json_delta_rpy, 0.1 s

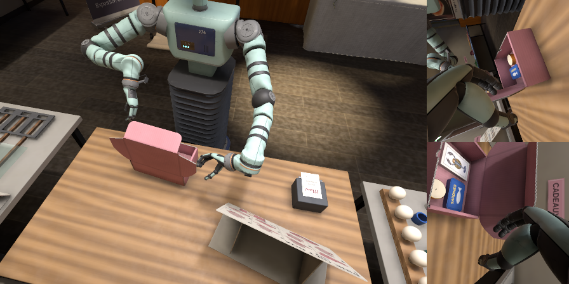R 461 -174 1003, 31 -40 -86, 74 68 -5, 44, tips 13 11 105, 18 68 106, 3 68 105. L 597 212 954, 52 -57 -64, 74 68 0, 46, tips 13 -10 105, 18 -69 105, 3 -69 105. Base. Camera 1020 353 1689, -60 -16 -78, -29 96 4

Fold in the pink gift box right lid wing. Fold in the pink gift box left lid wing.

{"right": {"position": {"x": 2.4, "y": -9.6, "z": -1.2}, "rotation": {"roll": -1.1, "pitch": 3.7, "yaw": 4.3}, "middle": {"middle_x": -0.2, "middle_y": 1.2, "middle_z": 0.8}}}
